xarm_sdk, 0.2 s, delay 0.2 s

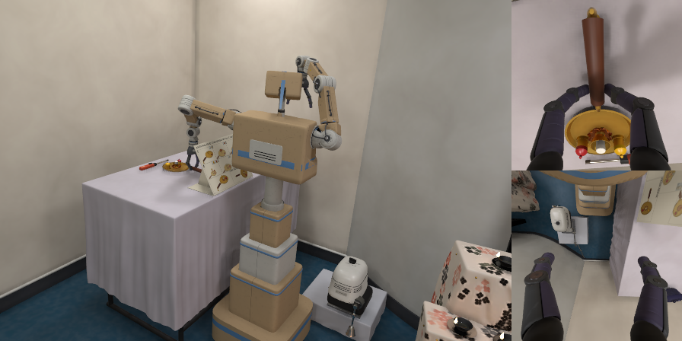R 283 34 1421, 0 0 -100, 0 100 0, 126, tips 0 -74 146, 0 74 147. L 38 617 955, 0 0 -100, -100 9 0, 18, tips 0 18 145, 0 -17 146. Base. Camera -1725 -909 1765, 81 49 -33, 53 -84 6
right.set_servo_cartesian([282.7, 34.1, 1421.2, -179.9, -0.1, -180.0])
right.set_gripper_position(850)
right.move_thumb(0.0, -74.4, 146.1)
right.move_index(0.0, 73.6, 146.7)
left.set_servo_cartesian([38.3, 617.4, 954.9, -179.9, -0.1, -95.1])
left.set_gripper_position(123)
left.move_thumb(0.0, 17.9, 145.5)
left.move_index(0.0, -16.9, 146.0)
base.move(0.0, 0.0, 0.0)

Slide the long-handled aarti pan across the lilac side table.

right.set_servo_cartesian([282.4, 34.1, 1421.2, -179.9, -0.1, -180.0])
left.set_servo_cartesian([-6.3, 624.7, 955.0, -180.0, -0.1, -107.9])
left.set_gripper_position(25)
left.move_thumb(0.0, 3.5, 139.3)
left.move_index(0.0, 3.5, 137.5)
base.move(0.2, 0.1, 0.0)
